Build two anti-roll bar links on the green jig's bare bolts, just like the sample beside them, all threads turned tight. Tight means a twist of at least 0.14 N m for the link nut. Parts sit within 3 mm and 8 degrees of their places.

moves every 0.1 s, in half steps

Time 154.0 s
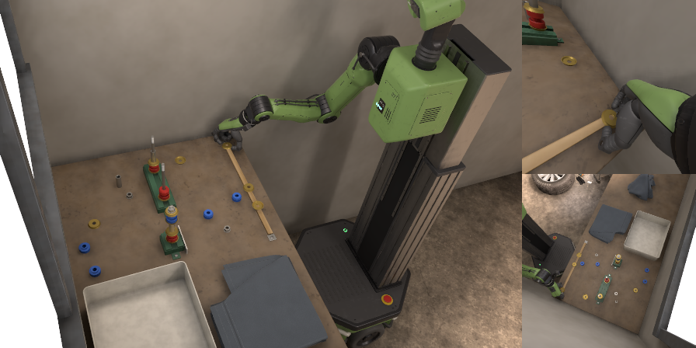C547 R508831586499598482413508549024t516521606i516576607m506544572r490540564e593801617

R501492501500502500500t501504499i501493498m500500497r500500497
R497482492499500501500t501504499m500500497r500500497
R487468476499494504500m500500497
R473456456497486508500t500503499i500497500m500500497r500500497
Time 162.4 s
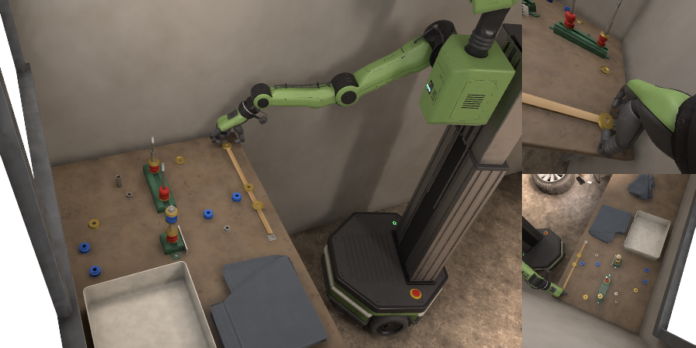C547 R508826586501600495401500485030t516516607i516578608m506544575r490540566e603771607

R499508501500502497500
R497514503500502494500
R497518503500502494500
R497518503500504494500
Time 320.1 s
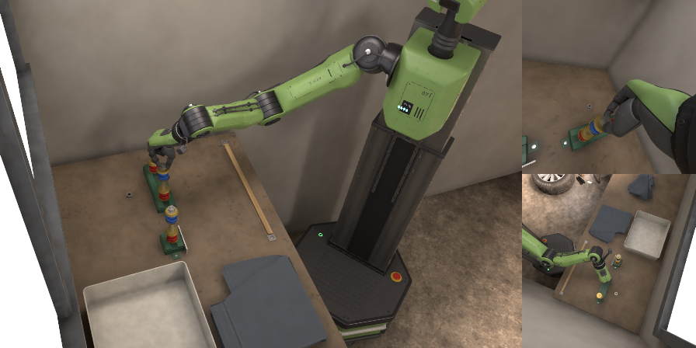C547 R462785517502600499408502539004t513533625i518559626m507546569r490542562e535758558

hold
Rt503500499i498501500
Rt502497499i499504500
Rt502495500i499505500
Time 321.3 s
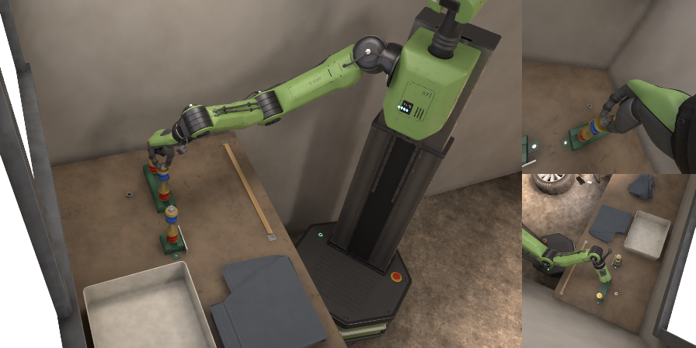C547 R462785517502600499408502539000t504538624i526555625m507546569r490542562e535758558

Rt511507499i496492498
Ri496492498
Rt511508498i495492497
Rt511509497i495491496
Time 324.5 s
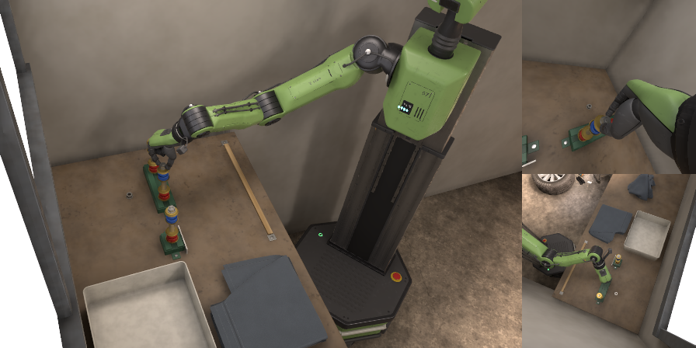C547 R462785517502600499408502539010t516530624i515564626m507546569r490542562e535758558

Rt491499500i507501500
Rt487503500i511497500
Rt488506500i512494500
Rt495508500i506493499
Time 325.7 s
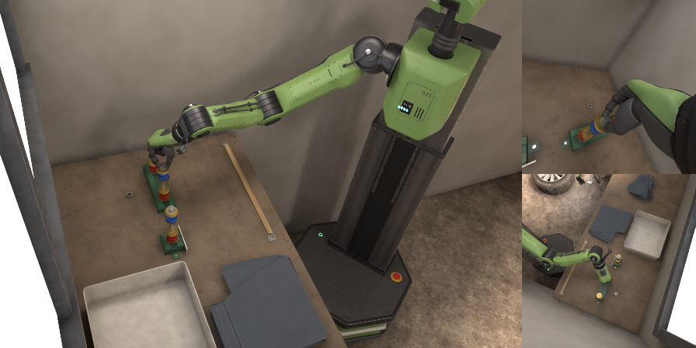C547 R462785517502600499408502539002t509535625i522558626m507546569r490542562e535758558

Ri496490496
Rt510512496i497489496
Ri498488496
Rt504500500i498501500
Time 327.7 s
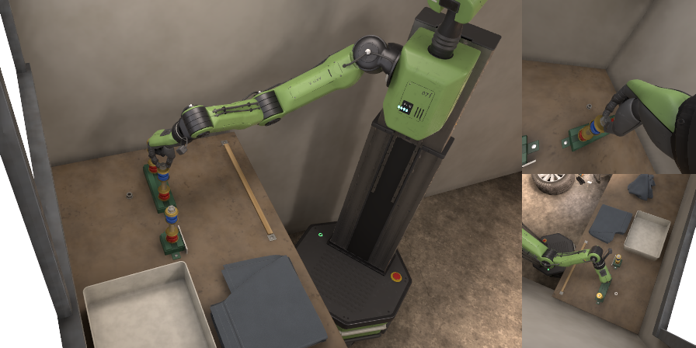C547 R462785517502600499408502539003t509534625i521559626m507546569r490542562e535758558

Ri496489496
Rt509513496
hold
Rt503499500i499502500
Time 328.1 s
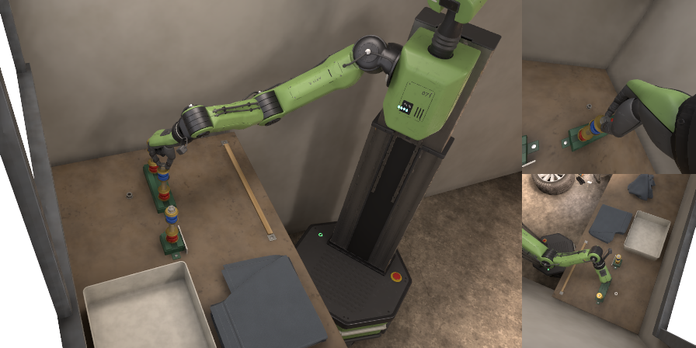C547 R462785517502600499408502539005t515533625i516560626m507546569r490542562e535758558

Rt502496500i499505500
hold
Rt496497500i503503500
Rt490500500i508500500
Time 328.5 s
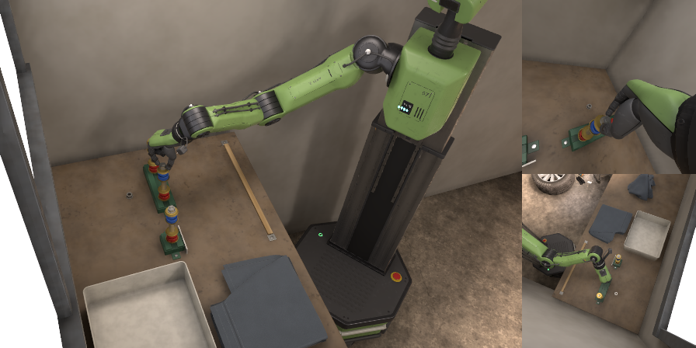C547 R462785517502600499408502539011t515529625i517565626m507546569r490542562e535758558

Rt487504500i512496500
Rt488506499i510494499
Rt496508499i504492499
Rt504511499i497490498
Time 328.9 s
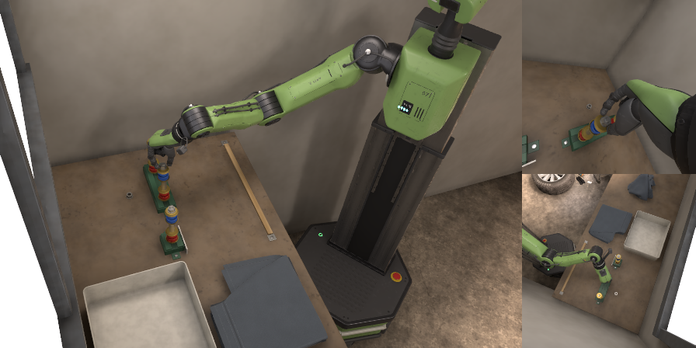C547 R462785517502600499408502539001t503535624i528558625m507546569r490542562e535758558

Rt510513498i494487497
Rt511508499i495491497
Ri496492497
Rt511507499
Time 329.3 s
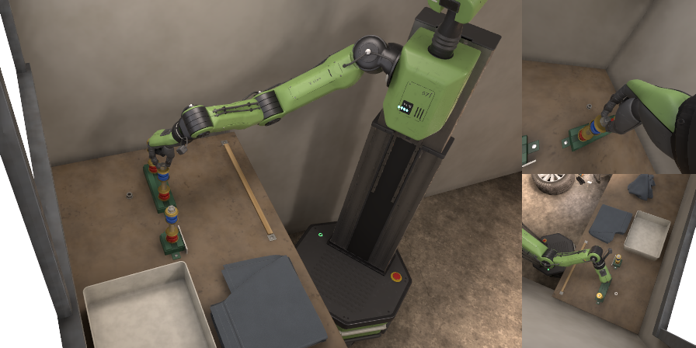C547 R462785517502600499408502539000t506537625i524556626m507546569r490542562e535758558

Rt511508498i496492497
Rt511509497i496491496
Rt511510496i495490496
Rt510511496
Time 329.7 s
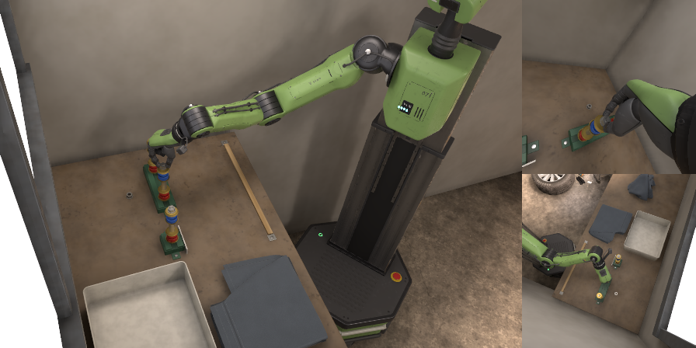C547 R462785517502600499408502539003t511534625i520559626m507546569r490542562e535758558

Rt509512496i496489496
Rt508513496
Rt504500500i498501500
Rt502497500i499504500
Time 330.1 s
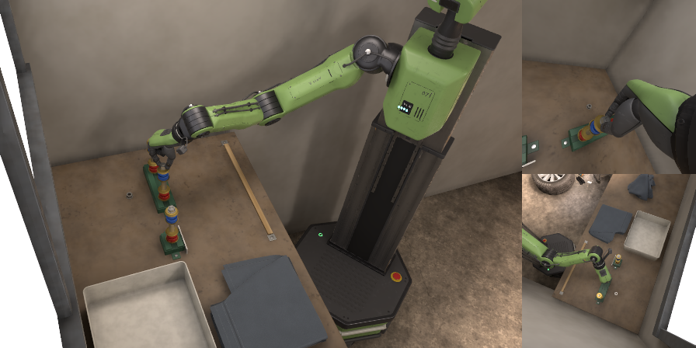C547 R462785517502600499408502539006t516532625i515561626m507546569r490542562e535758558

Rt502496500i500505500
Rt498497499i501504499
Rt493499500i507501500
Rt488503500i511497500
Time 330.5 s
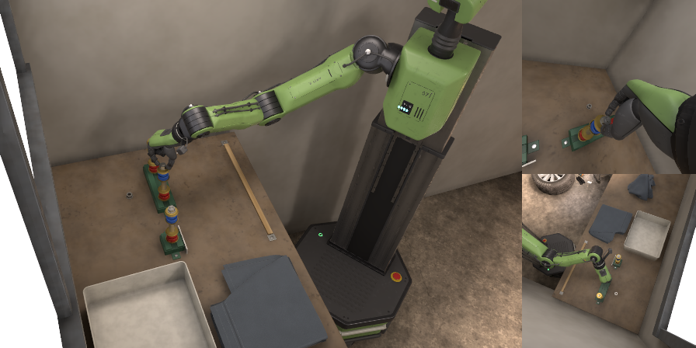C547 R462785517502600499408502539011t512529625i519565626m507546569r490542562e535758558

Rt487506500i512494500
Rt493507499i507493499
Rt501509499i500491498
Rt508512498i495488497
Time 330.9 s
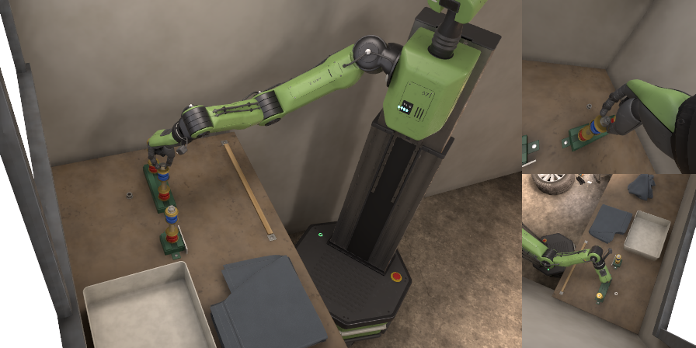C547 R462785517502600499408502539000t504537624i527556624m507546569r490542562e535758558

Rt510512498i494488496
Rt510507499i495492498
Rt510507499
Rt511508498i495492497
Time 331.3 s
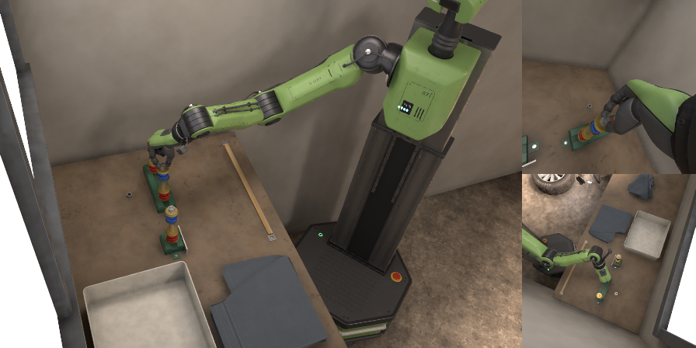C547 R462785517502600499408502539000t507536625i525556626m507546569r490542562e535758558

hold
Rt511510497i495491496
Rt511511496i496490495
Ri496489496
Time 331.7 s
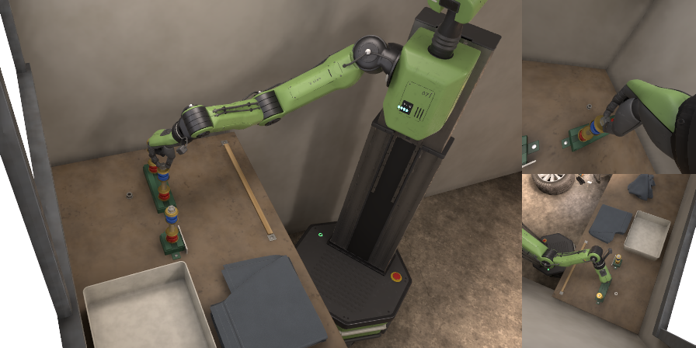C547 R462785517502600499408502539004t512534625i519559626m507546569r490542562e535758558

hold
Rt507514496
Rt503498500i499502500
Rt502495500i499505500
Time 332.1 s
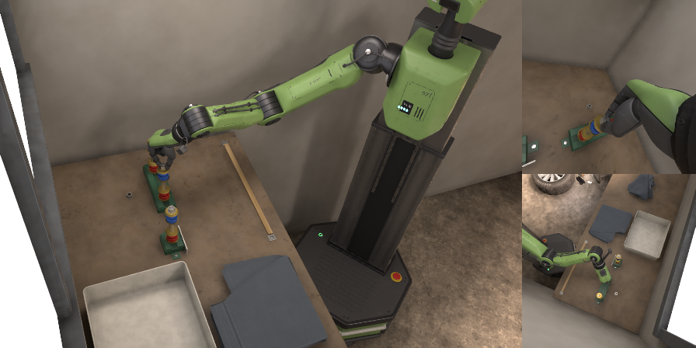C547 R462785517502600499408502539006t516532625i516561626m507546569r490542562e535758558

Rt500495499i499505499
Rt495498499i504503499
Rt489501500i509499500
Rt486505500i512495500
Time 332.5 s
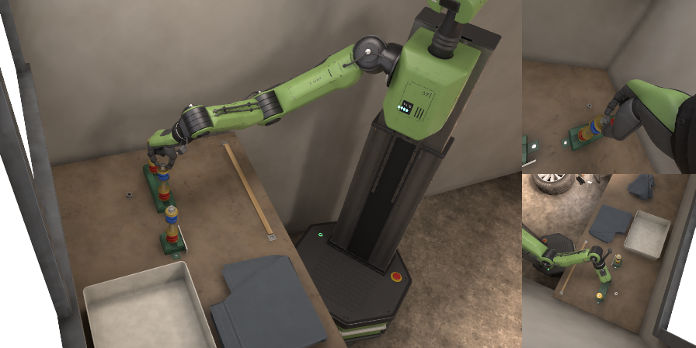C547 R462785517502600499408502539011t509529625i522564626m507546569r490542562e535758558

Rt490507500i509493500
Rt498509500i503492499
Rt506511499i497489498
Rt510513498i494487496
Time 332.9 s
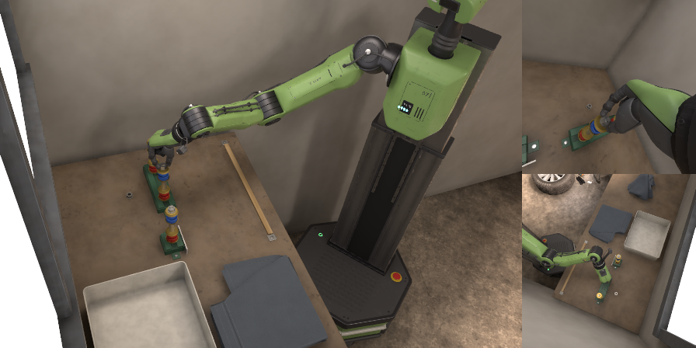C547 R462785517502600499408502539000t504538625i527555625m507546569r490542562e535758558

Rt511508499i495491497
hold
Rt511507498
Ri496492496
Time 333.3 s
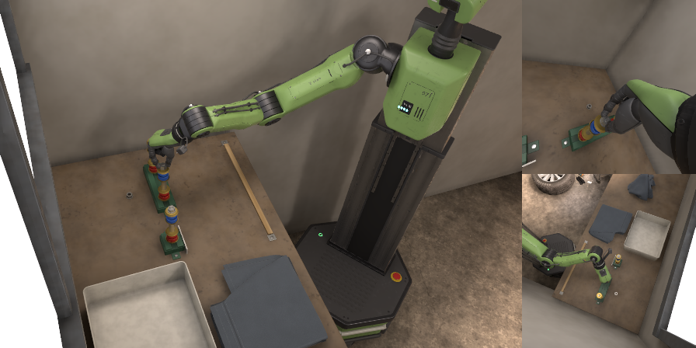C547 R462785517502600499408502539000t507536625i525556626m507546569r490542562e535758558

Rt511509497i495491496
Rt511510497i494491496
Rt511511496i495490496
Rt510513496
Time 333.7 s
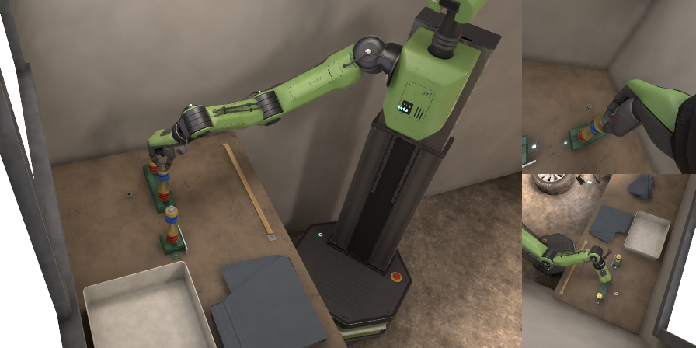C547 R462785517502600499408502539004t513533625i517560626m507546569r490542562e535758558

hold
Rt503500499i499501500
R501500499t502496499i499504500
Ri499505500
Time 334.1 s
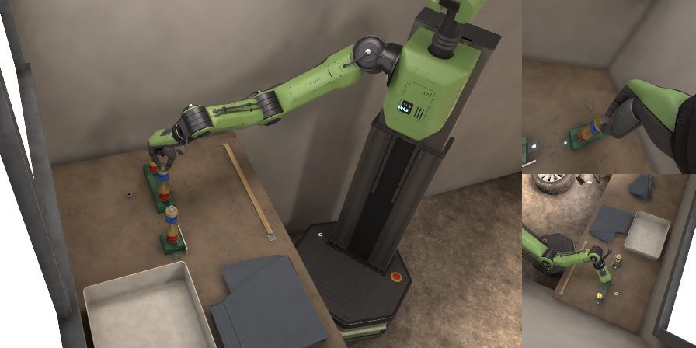C547 R462785517502600499408502539008t516531624i516562626m507546569r490542562e535758558

Rt497497500i501503500
Rt491500500i507501500
Rt487503500i512496500
Rt488506500i512494500
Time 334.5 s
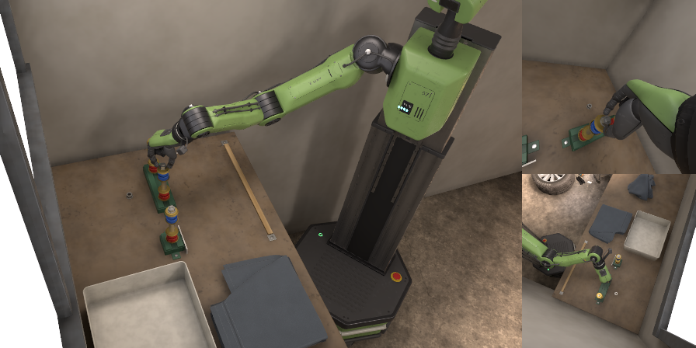C547 R462785517502600499408502539009t506531624i525563626m507546569r490542562e535758558

Rt495507500i506493499
Rt503510499i498490498
Rt509513498i494488496
Rt511509499i494490497
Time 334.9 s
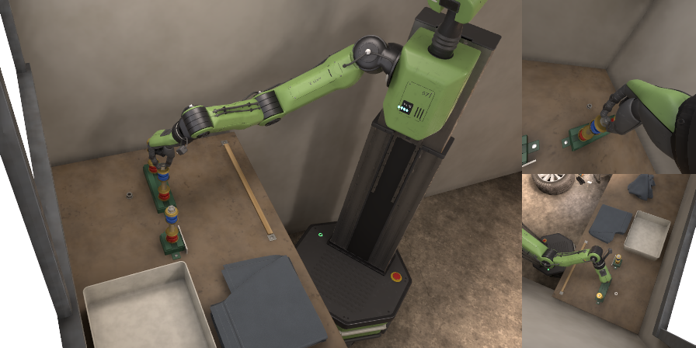C547 R462785517502600499408502539000t505538624i526555625m507546569r490542562e535758558

Ri496492497
Rt510508499i496492497
Rt510509498i496492497
Rt510509497i495491496
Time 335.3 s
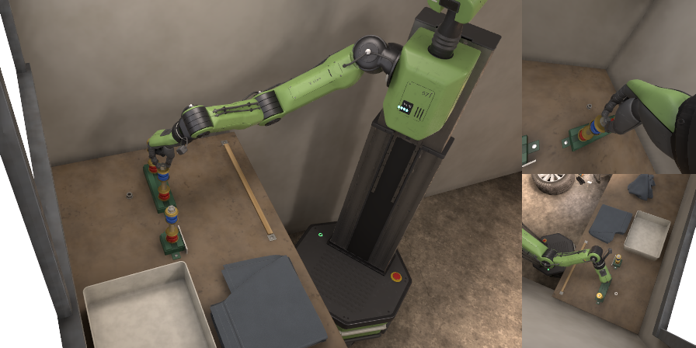C547 R462785517502600499408502539001t508536625i523557626m507546569r490542562e535758558

Rt510510496
Rt511511496i496490496
Ri497489496
Rt509513496
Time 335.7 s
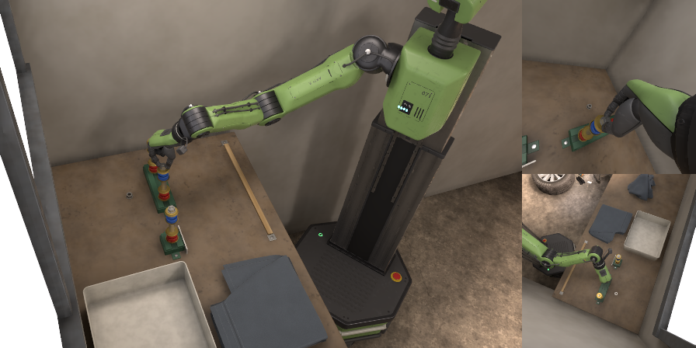C547 R462785517502600499408502539004t514533625i518560626m507546569r490542562e535758558

Rt503500500i497501500
Rt502498500i498503500
Rt502495500i499505500
Rt499496499
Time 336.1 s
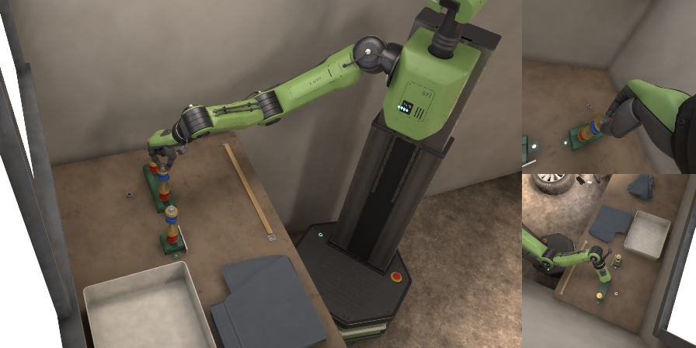C547 R462785517502600499408502539009t516530625i515563626m507546569r490542562e535758558

Rt494498499i505502499
Rt488502500i510498500
Rt487506500i512495500
Rt491507500i508493500
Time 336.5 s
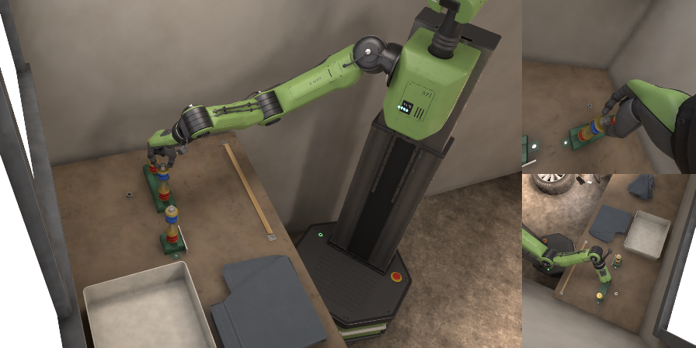C547 R462785517502600499408502539007t504532625i526562626m507546569r490542562e535758558

Rt500509499i502491498
Rt507512499i496488497
Rt510513498i494487496
Rt510508499i495492498
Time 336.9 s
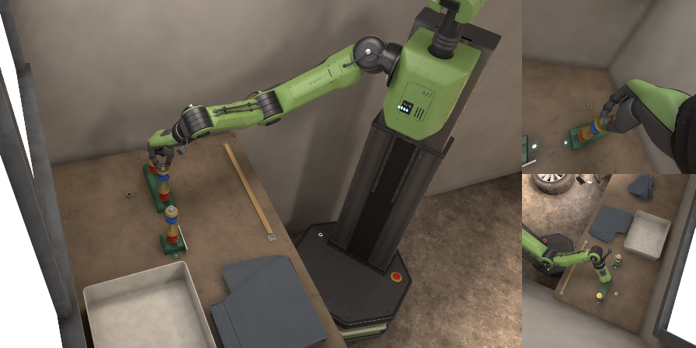C547 R462785517502600499408502539000t504538625i526555625m507546569r490542562e535758558

Rt511507499
Rt511507498i496492496
Rt511508497i496491496
Rt511510497i495491496
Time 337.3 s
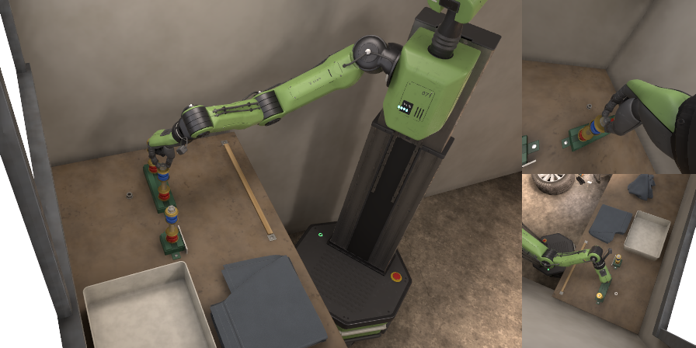C547 R462785517502600499408502539002t508535625i523557625m507546569r490542562e535758558

Rt510511496i495490496
Rt510512496
Ri498488496
Rt507513496
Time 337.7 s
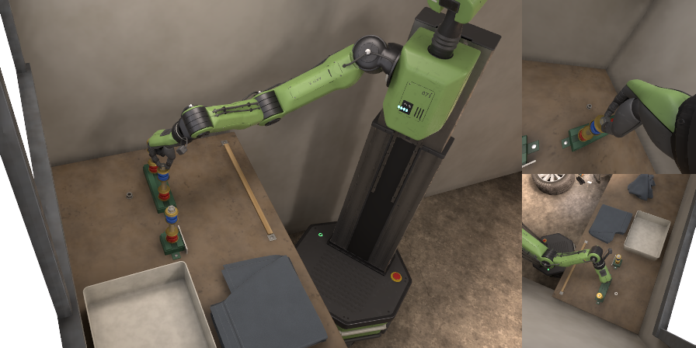C547 R462785517502600499408502539005t514533625i517560626m507546569r490542562e535758558

Rt503499500i498502500
Rt502496500i498505500
Rt501495500
Rt496497499i503503499
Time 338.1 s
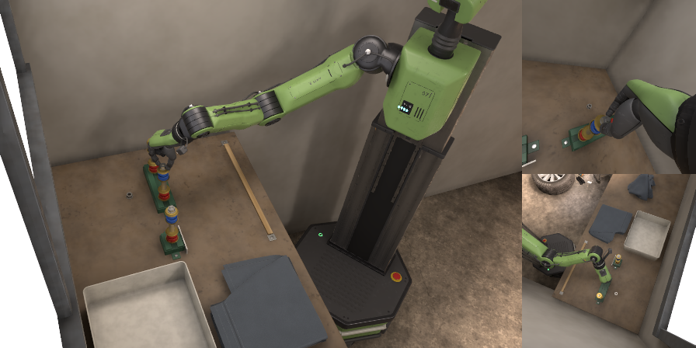C547 R462785517502600499408502539010t516529625i515564626m507546569r490542562e535758558

Rt491500500i509500500
R500500500t487505500i513496500
Rt489506500i511494500
Rt496508499i504492499
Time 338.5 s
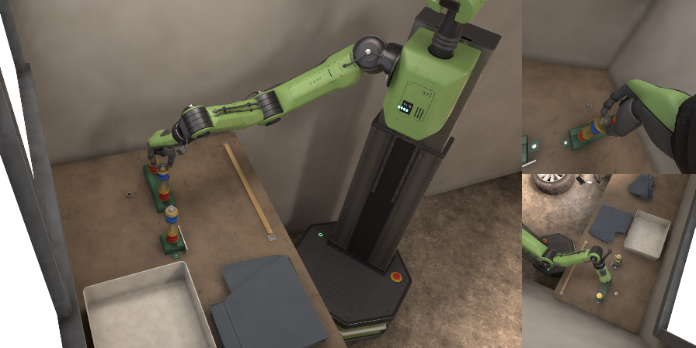C547 R462785517502600499408502539005t503533625i529560626m507546569r490542562e535758558

Rt504511499i497489498
Rt509513498i493487496
Rt511508499i495491497
Ri496492497
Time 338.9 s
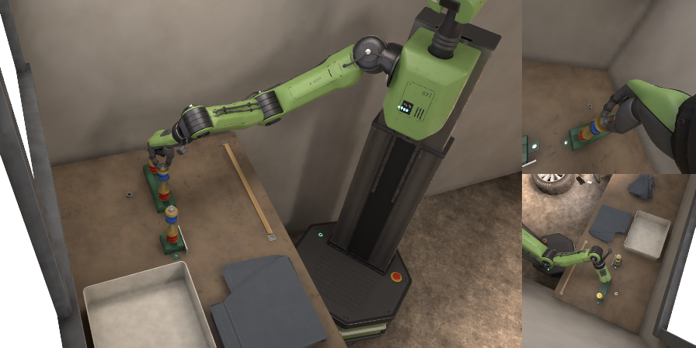C547 R462785517502600499408502539000t505537625i525556625m507546569r490542562e535758558

Rt511507498i496492497
hold
Rt510510497i495491496
Rt510511497i495490496
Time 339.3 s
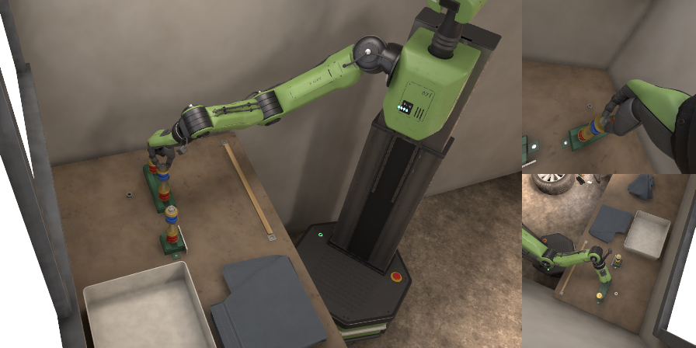C547 R462785517502600499408502539002t509535625i522558626m507546569r490542562e535758558

Rt510512496
Rt510513496i497489496
hold
Rt504500500i498501500
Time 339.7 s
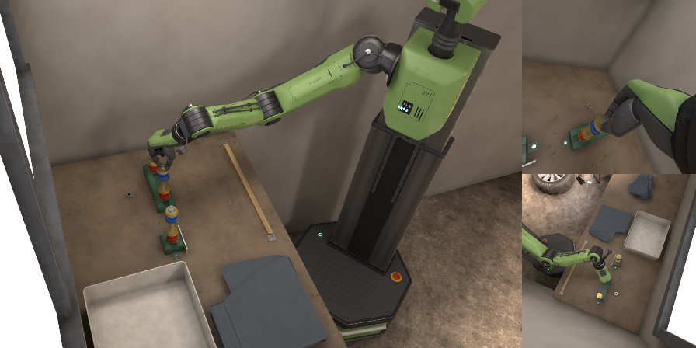C547 R462785517502600499408502539005t515533625i516560626m507546569r490542562e535758558

Rt502497499i499504499
Rt501495499i499505499
Rt498496499i501503499
Rt492499500i506501500
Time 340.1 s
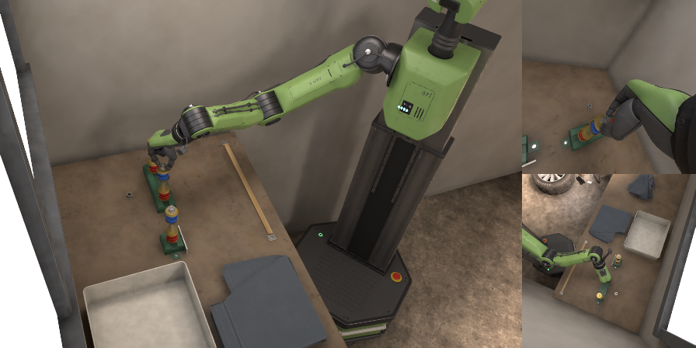C547 R462785517502600499408502539011t515529624i516564625m507546569r490542562e535758558

Rt488503500i511497500
Rt487506500i512494500
Rt493508500i507493500
Rt501510500i500491499
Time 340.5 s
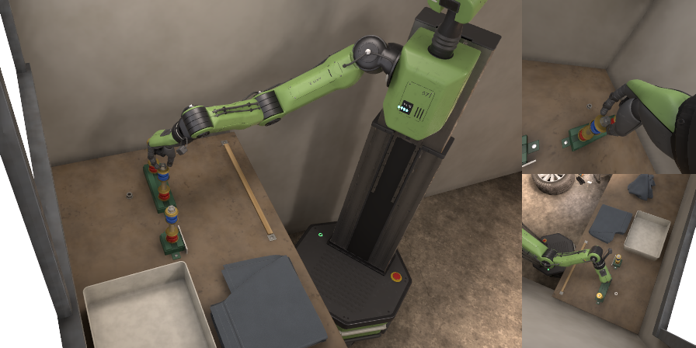C547 R462785517502600499408502539002t502535625i528558625m507546569r490542562e535758558

Rt508512498i495488497
Rt510512498i494488496
Rt511507499i496492498
Ri496492497
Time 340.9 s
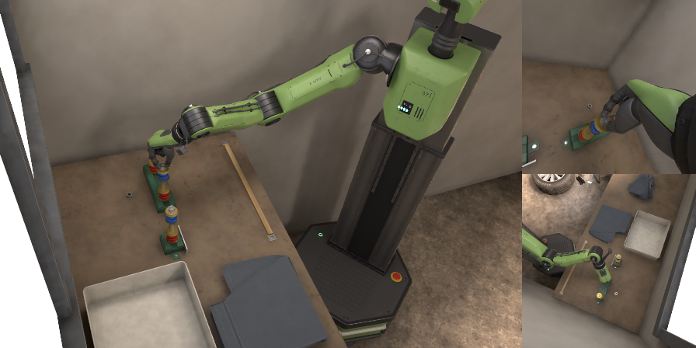C547 R462785517502600499408502539000t505537625i525556626m507546569r490542562e535758558

Rt511507498i495492497
Rt511508497i495492496
Rt511510496i495491495
Rt511511496i496490495
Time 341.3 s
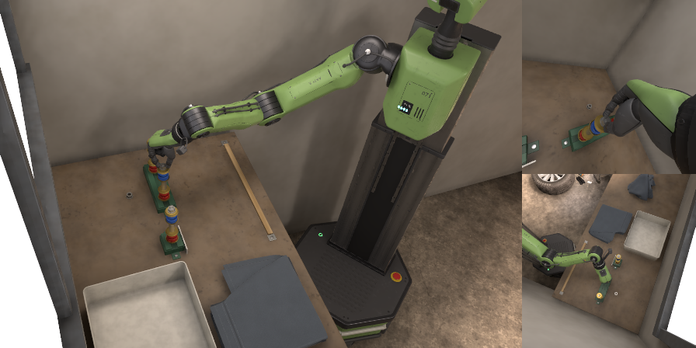C547 R462785517502600499408502539003t510534625i520559625m507546569r490542562e535758558

Rt510512496i497489496
Rt509513496
hold
Rt502498500i498502500
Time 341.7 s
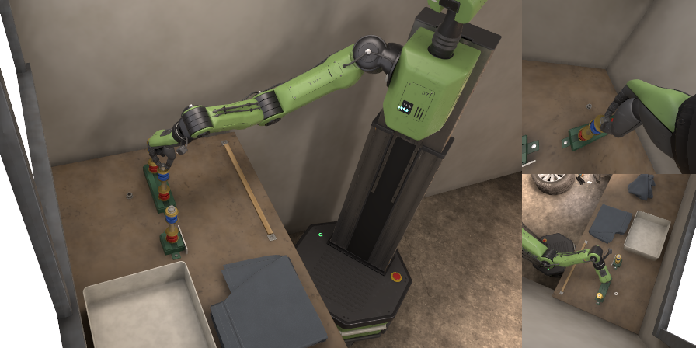C547 R462785517502600499408502539005t515533625i517560626m507546569r490542562e535758558

Rt502495500i498505500
Rt500495500
Rt495497500i504503500
Rt489501500i510499500
